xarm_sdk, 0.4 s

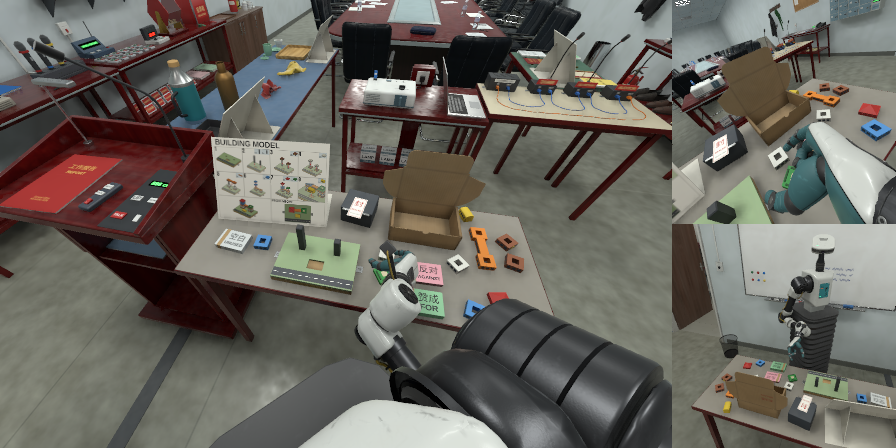R 323 -360 159, 78 -6 -62, -13 -99 -7, 42, tips 15 8 124, 15 86 125, 6 44 74, -10 40 66, -21 39 59. Base. Head -31 48. Camera 58 -41 729, 57 -35 -75, -52 -85 0
arm.set_servo_cartesian([322.6, -360.2, 158.6, -173.1, -51.5, -12.9])
arm.set_gripper_position(371)
arm.move_thumb(15.0, 7.6, 124.0)
arm.move_index(14.7, 85.5, 125.4)
arm.move_middle(6.3, 43.5, 74.5)
arm.move_ring(-9.9, 40.4, 65.9)
arm.move_little(-21.5, 39.3, 59.4)
base.move(0.0, 0.0, 0.0)
head.move(-31.5, 48.0)

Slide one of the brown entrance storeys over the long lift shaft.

arm.set_servo_cartesian([322.7, -361.1, 158.2, -173.0, -51.5, -13.0])
arm.set_gripper_position(370)
arm.move_thumb(15.0, 7.7, 124.0)
arm.move_index(14.8, 85.7, 125.4)
arm.move_middle(6.2, 43.4, 73.8)
arm.move_ring(-9.9, 40.4, 65.4)
arm.move_little(-21.3, 39.6, 59.1)
base.move(-54.3, -66.3, 2.3)
head.move(-31.3, 48.0)
